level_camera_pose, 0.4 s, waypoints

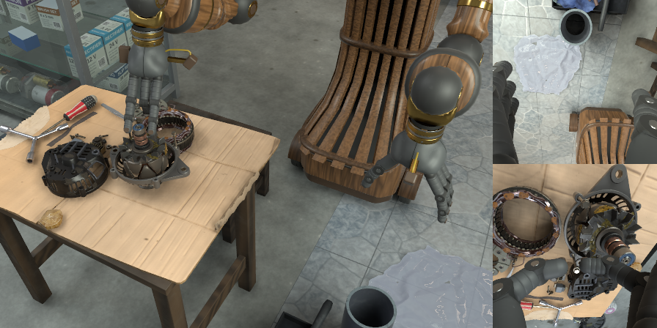R -210 594 819, -8 99 -14, -7 -15 -99, 11, tips 0 -16 127, 23 98 133, 0 12 128, -23 100 132. L 288 665 631, 0 100 0, -88 0 48, 126, tips 0 76 145, 23 -74 147, 0 -74 147, -23 -74 147. Camera 1242, -1 68 74, 100 2 0
R447649455492599486493485401011t500500500i500500500m500500500r500500500 L572666408500600500412500548126t500500500i500500500m500500500r500500500

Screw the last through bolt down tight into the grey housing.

R435651457498599487472487405015t500499501i500506494m500504502r500503497
